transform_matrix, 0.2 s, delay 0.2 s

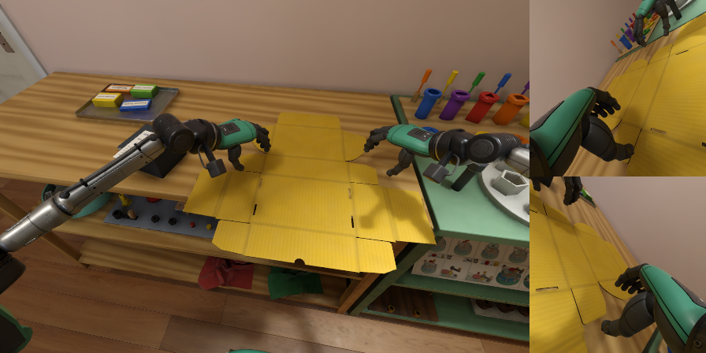R 597 -187 915, 28 17 -94, 67 67 32, 64, tips 16 7 125, 21 86 125, 4 86 125, -12 87 122, -27 88 109. L 548 127 923, 30 -16 -94, -68 66 -33, 64, tips 15 -7 125, 21 -86 126, 4 -86 125, -12 -87 122, -28 -89 109. Base. Head 10 43. Camera 118 15 1336, 66 13 -74, 17 -98 -1
right matrix: -0.685 0.672 0.280 0.597 0.725 0.666 0.175 -0.187 -0.069 0.323 -0.944 0.915; gripper: 0.064; thumb: 0.016 0.007 0.125; index: 0.021 0.086 0.125; middle: 0.004 0.086 0.125; ring: -0.012 0.087 0.122; little: -0.027 0.088 0.109
left matrix: -0.673 -0.675 0.301 0.548 -0.734 0.660 -0.162 0.127 -0.089 -0.330 -0.940 0.923; gripper: 0.064; thumb: 0.015 -0.007 0.125; index: 0.021 -0.086 0.126; middle: 0.004 -0.086 0.125; ring: -0.012 -0.087 0.122; little: -0.028 -0.089 0.109
base: 0.000 0.000 0.000
head: 0.176 0.750

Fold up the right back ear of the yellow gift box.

right matrix: -0.863 0.488 0.128 0.595 0.503 0.854 0.134 -0.172 -0.043 0.180 -0.983 0.912; thumb: 0.015 0.007 0.125
left matrix: -0.854 -0.498 0.152 0.525 -0.516 0.849 -0.112 0.088 -0.074 -0.174 -0.982 0.916; little: -0.028 -0.088 0.109
head: 0.176 0.748
